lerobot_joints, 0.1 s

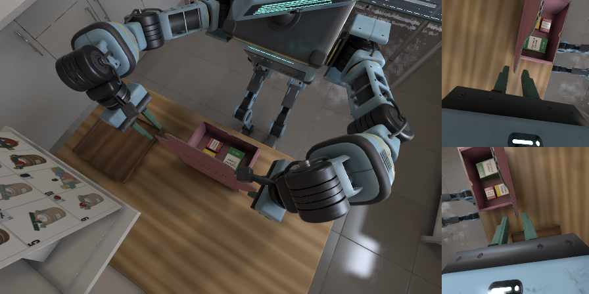R joints 142 21 -73 50 -74 106 -51, 635 -153 222, 1 34 -94, 100 -1 1, 28. L joints 139 22 -70 51 -77 107 -52, 636 164 213, 0 -35 -94, -100 0 0, 27. Torso joints 294. Base. Camera 738 159 717, -28 -23 -93, -50 86 -6
{"right_j1.pos": 141.8, "right_j2.pos": 20.6, "right_j3.pos": -73.4, "right_j4.pos": 50.5, "right_j5.pos": -74.2, "right_j6.pos": 105.8, "right_j7.pos": -50.9, "right_grip.pos": 25, "left_j1.pos": 139.3, "left_j2.pos": 21.5, "left_j3.pos": -69.7, "left_j4.pos": 50.6, "left_j5.pos": -76.6, "left_j6.pos": 107.4, "left_j7.pos": -52.2, "left_grip.pos": 25, "t1.pos": 294.1, "forward.pos": 0.0, "left.pos": 0.0, "turn_left.pos": 0.0}

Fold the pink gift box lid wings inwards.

{"right_j1.pos": 141.4, "right_j2.pos": 20.6, "right_j3.pos": -73.4, "right_j4.pos": 50.8, "right_j5.pos": -74.3, "right_j6.pos": 105.4, "right_j7.pos": -51.0, "right_grip.pos": 25, "left_j1.pos": 138.9, "left_j2.pos": 22.3, "left_j3.pos": -69.6, "left_j4.pos": 52.1, "left_j5.pos": -76.7, "left_j6.pos": 106.8, "left_j7.pos": -50.7, "left_grip.pos": 24, "t1.pos": 294.1, "forward.pos": -0.1, "left.pos": 0.0, "turn_left.pos": 0.0}
